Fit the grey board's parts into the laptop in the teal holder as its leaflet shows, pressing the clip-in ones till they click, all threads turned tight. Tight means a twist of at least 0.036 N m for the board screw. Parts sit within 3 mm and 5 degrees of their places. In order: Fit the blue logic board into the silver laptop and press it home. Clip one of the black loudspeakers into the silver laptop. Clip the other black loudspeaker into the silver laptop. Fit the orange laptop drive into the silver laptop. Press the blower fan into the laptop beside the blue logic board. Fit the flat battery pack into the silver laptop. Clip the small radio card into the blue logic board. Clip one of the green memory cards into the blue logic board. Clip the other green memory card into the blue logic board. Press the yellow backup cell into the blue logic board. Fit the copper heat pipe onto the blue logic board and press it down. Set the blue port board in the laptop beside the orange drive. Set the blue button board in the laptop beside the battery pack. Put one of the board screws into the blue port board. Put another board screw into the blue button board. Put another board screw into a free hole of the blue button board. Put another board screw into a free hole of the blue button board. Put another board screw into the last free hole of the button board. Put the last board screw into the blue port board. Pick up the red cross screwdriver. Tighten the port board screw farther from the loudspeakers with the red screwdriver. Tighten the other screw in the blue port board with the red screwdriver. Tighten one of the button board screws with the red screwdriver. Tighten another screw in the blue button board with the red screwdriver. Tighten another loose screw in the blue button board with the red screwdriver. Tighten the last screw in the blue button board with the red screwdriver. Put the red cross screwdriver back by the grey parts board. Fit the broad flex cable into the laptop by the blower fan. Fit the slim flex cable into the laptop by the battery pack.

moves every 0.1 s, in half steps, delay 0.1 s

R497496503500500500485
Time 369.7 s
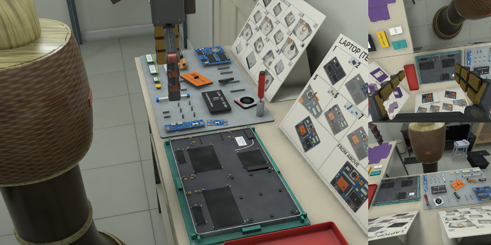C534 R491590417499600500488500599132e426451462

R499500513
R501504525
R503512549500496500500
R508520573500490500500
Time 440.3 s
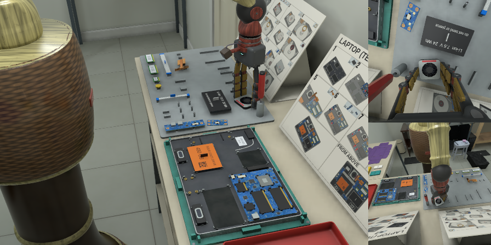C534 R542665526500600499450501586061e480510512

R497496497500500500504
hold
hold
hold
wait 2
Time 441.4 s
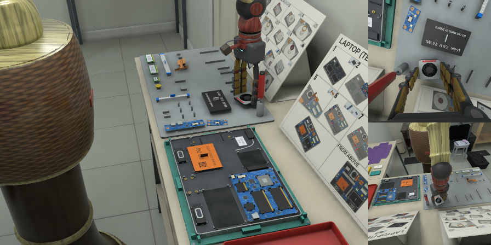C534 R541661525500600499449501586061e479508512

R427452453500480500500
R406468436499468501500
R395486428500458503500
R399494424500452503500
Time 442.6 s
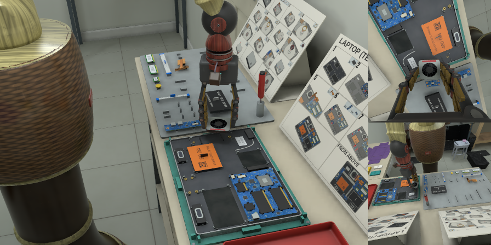C534 R518653475499600501400499508061e468490482

R567502420499462499500
R558504433499472499500
R545508449497480497500
R534510461499486499500
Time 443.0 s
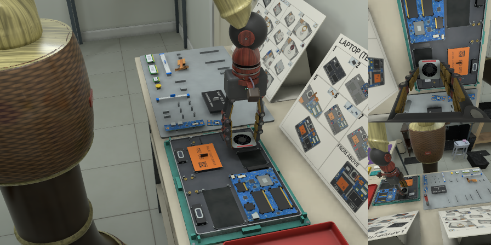C534 R532654459499600501401499483061e473497472

R521514475
R511516486499498499500
R504512496
R500508500
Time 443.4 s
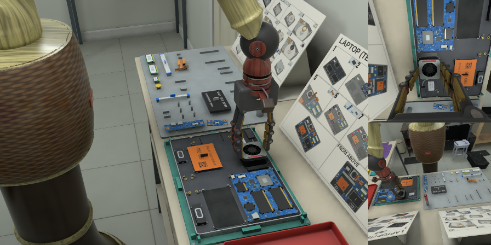C534 R536658454499600500402499478061e476502469

hold
R497500503
hold
hold
hold
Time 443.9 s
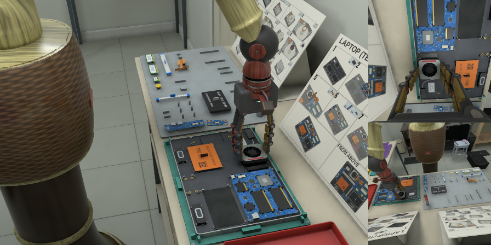C534 R536659454499600500402499479061e477503469

hold
hold
hold
R499496504
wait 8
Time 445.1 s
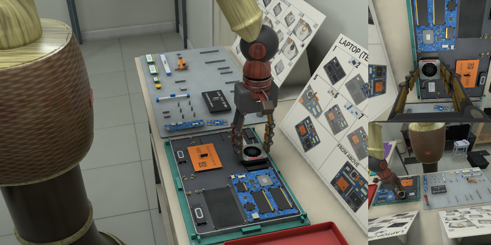C534 R536659455499600500402499479061e477503469

R497500500501500499500
R497504500500500497500
R496506499500500497500
R497504500500500497500
R497504500
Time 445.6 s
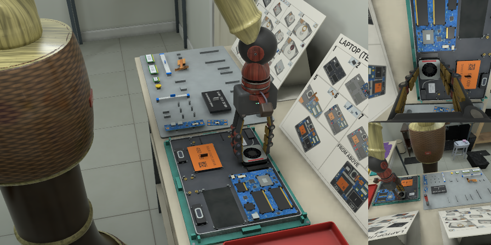C534 R536661454500600500402500479061e477504468

R499504501
R499502501
R499502501
hold
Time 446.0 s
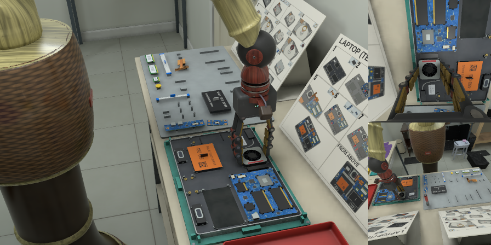C534 R536662454501600500402501479061e477505468

hold
R497498500500500500510
R497498500500500500507
hold
hold
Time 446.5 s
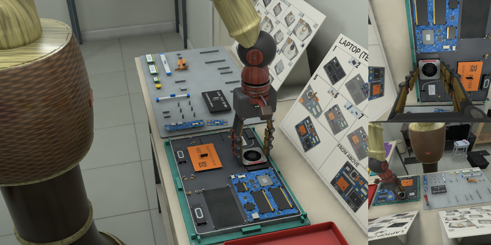C534 R536662454501600500402501479061e477505468

R497498503
hold
hold
hold
R497486500
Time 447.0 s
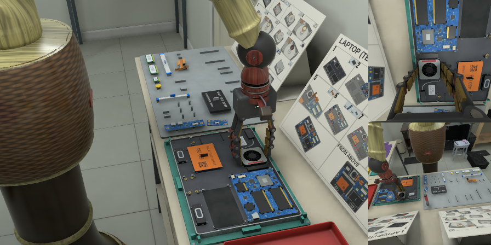C534 R536662454501600500402501479068e477505468

R497476500500500500482
R499478501
hold
hold
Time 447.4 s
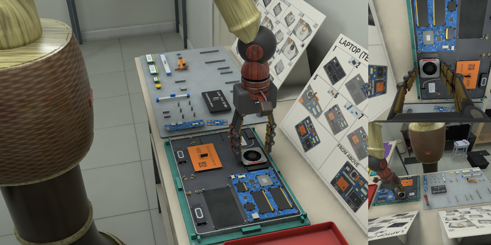C534 R536659454501600500402501479068e476503468

hold
R499500501
R497504500
R497506500
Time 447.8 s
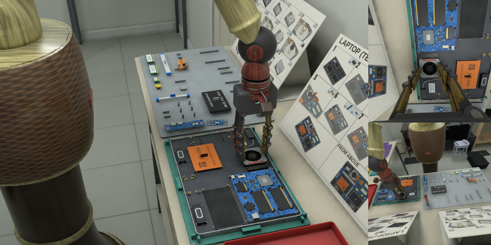C534 R536660454501600500402501479050e476504468

R499506501
R499506501500500500500
R499510501
R500514500
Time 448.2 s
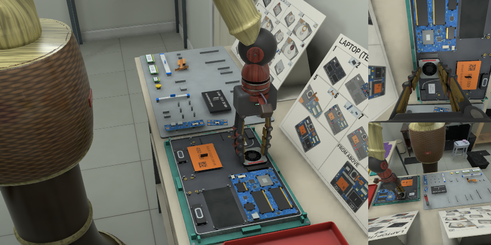C534 R536661454500600500402500479050e477505468

R500516500
R499518501
R500516500
hold
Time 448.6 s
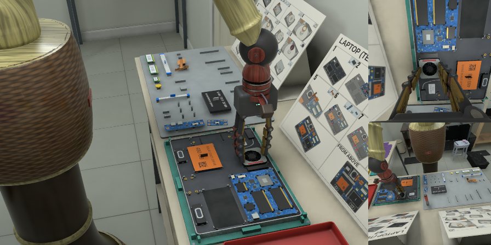C534 R536661454500600500402500479051e478506468

hold
R497500500
R496482504500502497490
R492464526500508497490
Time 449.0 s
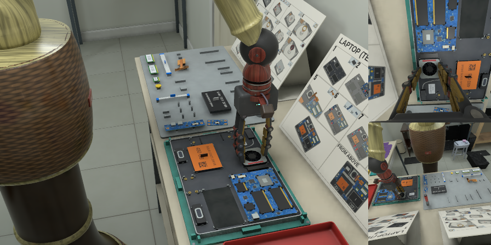C534 R536661454499600500402499479050e478506468

R482450554500520497464
R471458586501540499500
R466476606500558500500
R468490610501568501500
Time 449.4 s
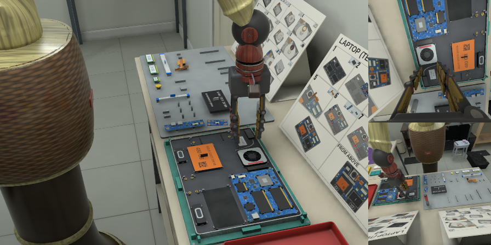C534 R533654467501600500400501499040e474497475

R472496605501574501500
R472498603501578501500
R469498600501580501500
R470496598500580500500
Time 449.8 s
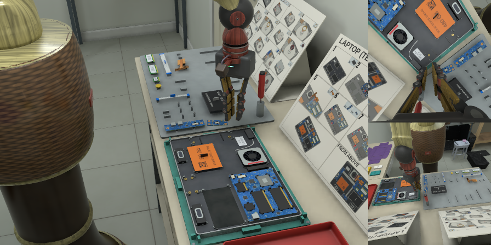C534 R527653489500600499414501550014e472494488

R470496598500578500500
R472498597503572500500
R473498593503564500500
R475500581503552500500
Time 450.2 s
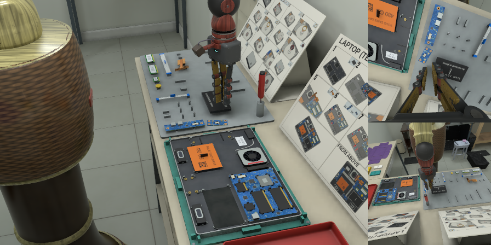C534 R521653509501600498452502587014e469492501

R479500568503540500500
R483502550503526500500
R488502536501518501500
R492504520
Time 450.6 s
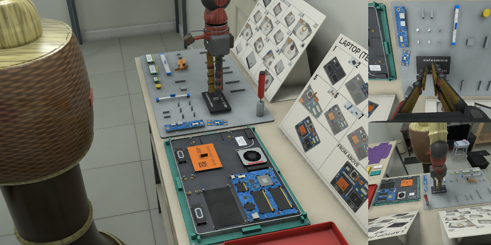C534 R518654523500600498475502597014e467492510

R497504509
R497504500501502499500
hold
R497498497
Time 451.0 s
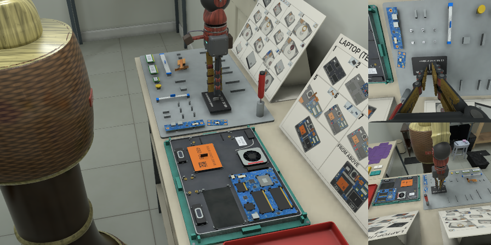C534 R517655525500600498479502598014e468493512

hold
hold
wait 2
R498498496
hold
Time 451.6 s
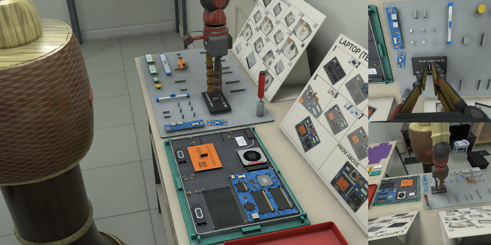C534 R517655525500600499479501598014e468493512

hold
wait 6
R497502497
R497508497
R499518499
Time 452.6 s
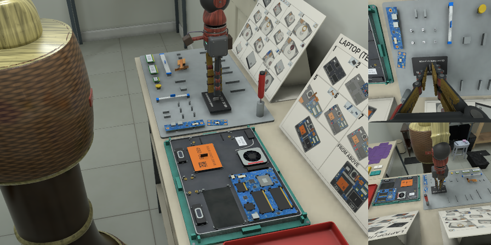C534 R517656525500600499479501598014e468494512

R499520499501500501500
R497518497
R500510497
R497506497
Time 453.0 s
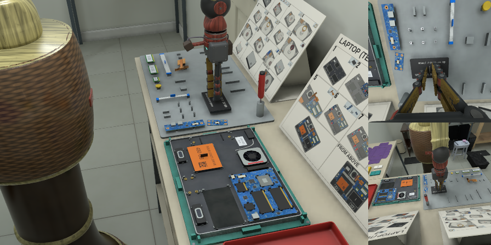C534 R517660525500600499479501598014e470497512

hold
hold
R499498499500498500486
hold
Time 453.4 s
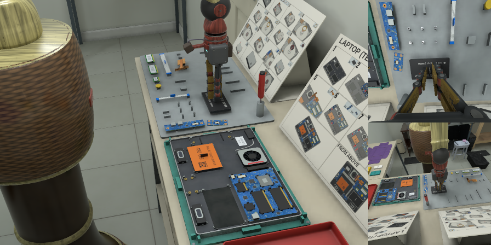C534 R517661525500600499479501598014e470498512

R499496499500500500500
hold
hold
hold
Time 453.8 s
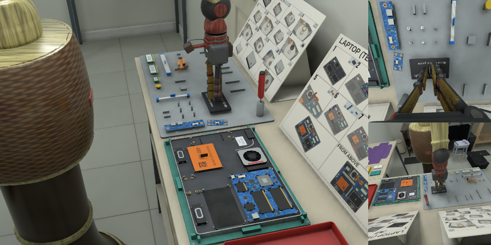C534 R517661525500600499478501598009e470498512

hold
hold
hold
hold
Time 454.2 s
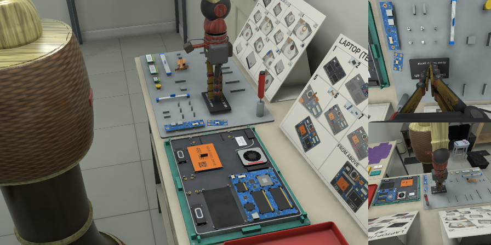C534 R517661525500600499478501598001e470498512

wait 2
R498482496
R498466493
R499452466
R497450434
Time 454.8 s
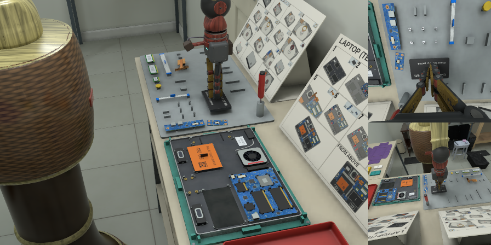C534 R517659524500600499478501598001e469496512

R497462395
R498476371
R496490359
R497494357
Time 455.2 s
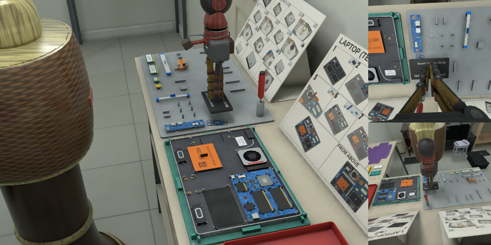C534 R517651506500600500478500598001e467489499

R496498359
R496496359499500499500
R496496359
R496496359
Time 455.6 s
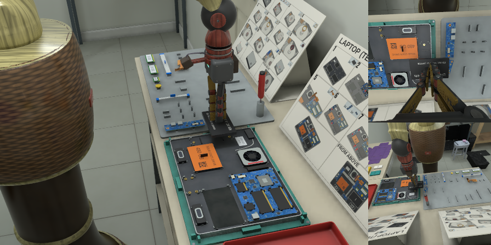C534 R516651477500600501478499598001e467488481

R496498359
R496498359
R498498360
R496500364
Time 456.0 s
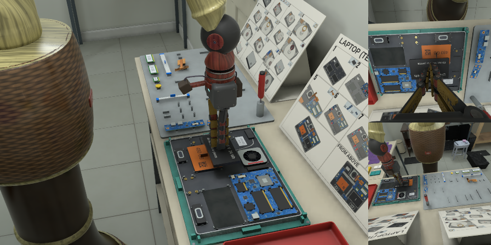C534 R516651447500600501478499598001e465490464

R497502381
R496504400
R496508422
R498512441
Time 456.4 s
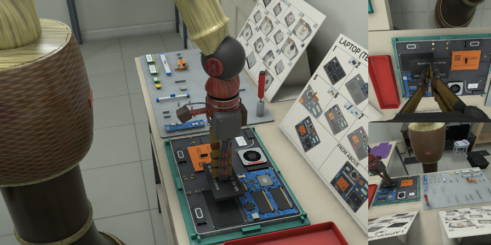C534 R515652422500600501479499598001e463495449

R499518463499500499500
R499518477
R497514492
R499506499
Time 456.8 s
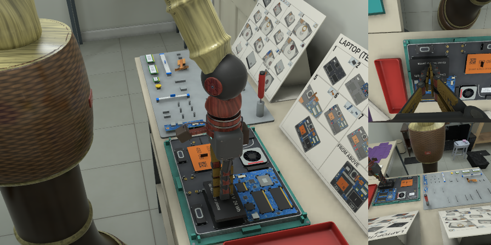C534 R515656413500600501479499598001e464500443

R497502503
R497500503
R499498501
hold
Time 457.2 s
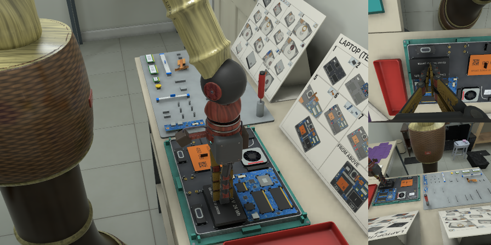C534 R515658412500600500479500598001e464501443

R499496501
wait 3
R497496503
R497494506
hold
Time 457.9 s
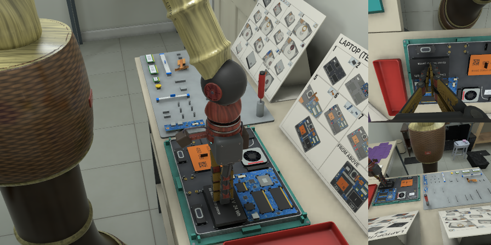C534 R515658412500600500479500598001e464501443

hold
hold
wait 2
R497496503
hold
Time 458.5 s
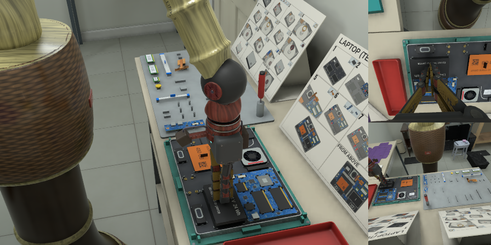C534 R515658413500600500479500598001e464501443

hold
hold
R496500502
R494504503499500501500
R496506504
